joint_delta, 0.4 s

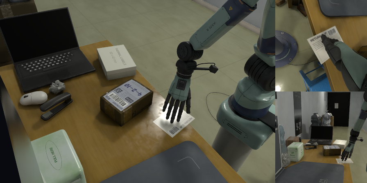R joints -68 19 -34 135 -132 -37 55, 222 194 27, 18 -31 -93, -46 81 -36, 28, tips 55 104 74, 26 140 101, 4 153 102, -18 145 97, -40 123 85. Camera -165 808 712, 54 -50 -67, -65 -76 4

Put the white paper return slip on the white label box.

R506501496505485499485498t500500500i500503496m503495506r500500500l500499500
